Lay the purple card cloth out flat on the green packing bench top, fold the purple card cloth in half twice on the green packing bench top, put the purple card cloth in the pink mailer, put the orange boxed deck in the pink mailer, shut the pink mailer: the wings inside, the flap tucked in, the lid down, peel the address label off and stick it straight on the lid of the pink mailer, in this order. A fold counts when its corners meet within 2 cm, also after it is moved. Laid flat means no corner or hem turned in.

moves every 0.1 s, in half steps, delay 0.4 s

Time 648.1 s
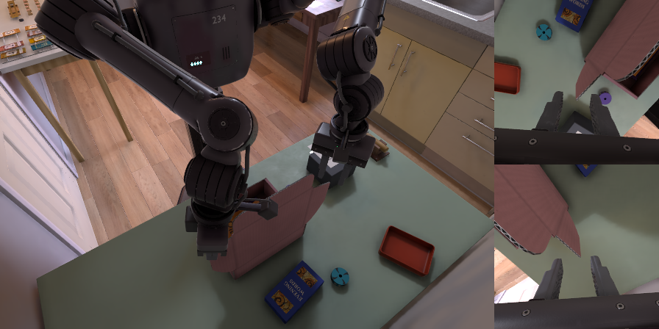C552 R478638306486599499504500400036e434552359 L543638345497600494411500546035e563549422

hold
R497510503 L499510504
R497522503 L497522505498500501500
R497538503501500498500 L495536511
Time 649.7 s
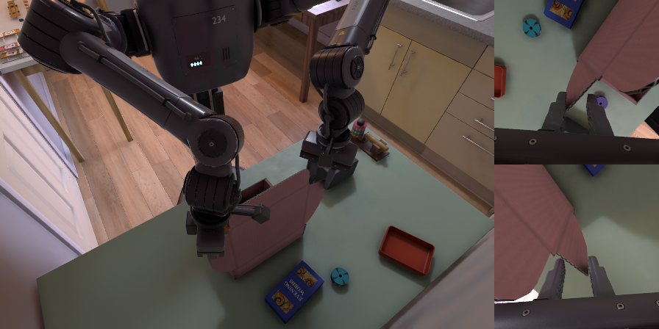C552 R476649310490599500503500400030e426555355 L538649350495599491411500545026e568555423

R505498522502550501500 L478498505500452500497
R507500520500552500497 L477500502500450500500
R510500523499552502500 L475498500500448500497
R511500521502550501497e513508497 L476498498500450500500
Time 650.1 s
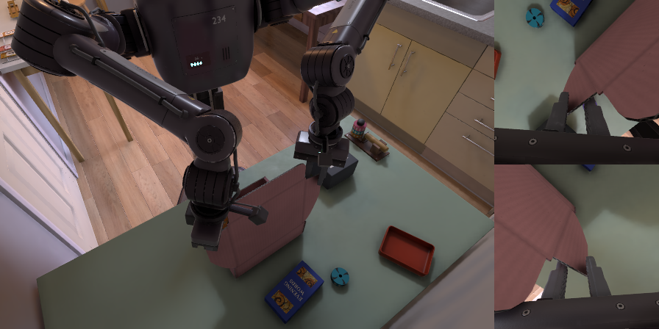C552 R476649314490599502481500402024e424556354 L535649352498599490403500524020e569556423

R511500520502550501500e514500502 L474498495500450500497
R513500520500550500497e508504500 L475500493498450499500
R512500518499544498500e499510496 L475500493496456499497
R507502512499524498497 L482500497496476499500
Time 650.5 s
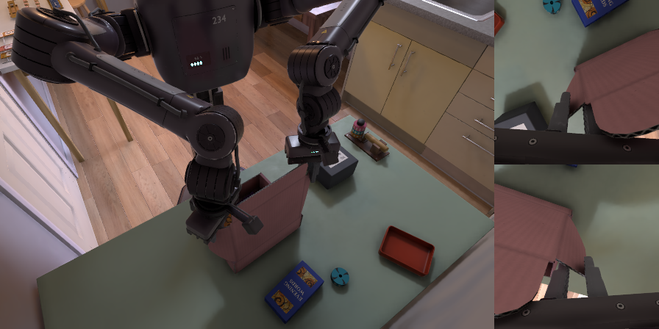C552 R477649318491599505449500414019e422558353 L531649352501600490400500490016e567558420

L488500499498494499497
R501500504500502500497
L498500499499500502497
R501500504502500501497
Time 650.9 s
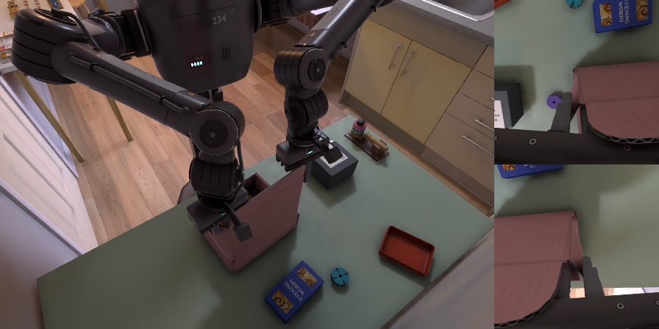C552 R480649321494600507419500442014e421559353 L527649351506599491413501451012e564559416

L496500501500500500497
hold
hold
R498498501500500500500 L499498502500500500506
